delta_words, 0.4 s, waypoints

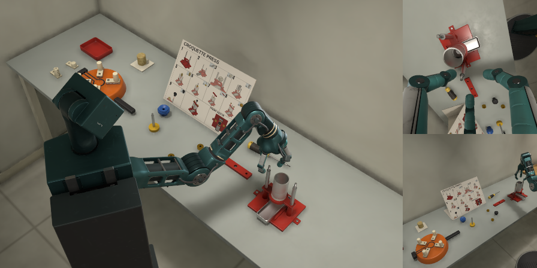R 218 1276 1046, 0 100 0, -99 0 10, 56, tips 0 -37 152, 32 18 153, -31 18 152. Base. Camera 1537, -1 73 68, 100 1 0

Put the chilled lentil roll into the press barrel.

R left 1 away 3 tipaway 0 open 1t500500500i500500500m499500500 B547501519
